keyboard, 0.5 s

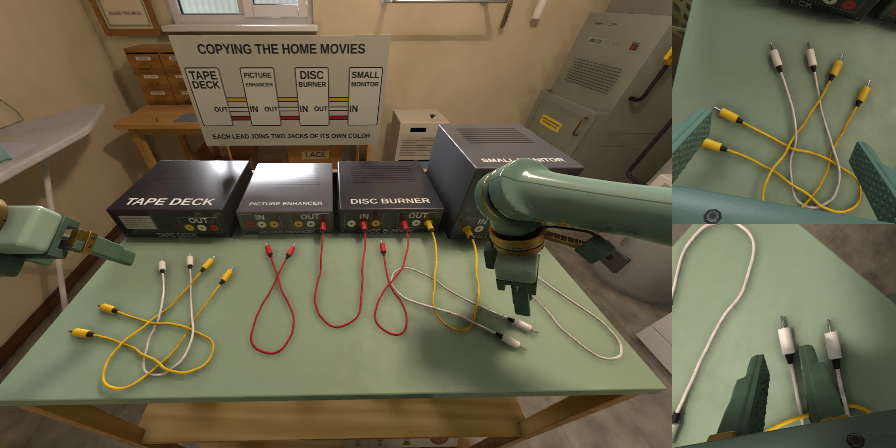R 320 387 242, 37 90 -24, -56 0 -83, 26. L -366 282 247, 1 90 43, 100 -1 -1, 110. Base. Head 0 41. Camera 452, 0 66 75, 100 0 0

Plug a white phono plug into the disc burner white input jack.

R> d2 f3 s2 q2
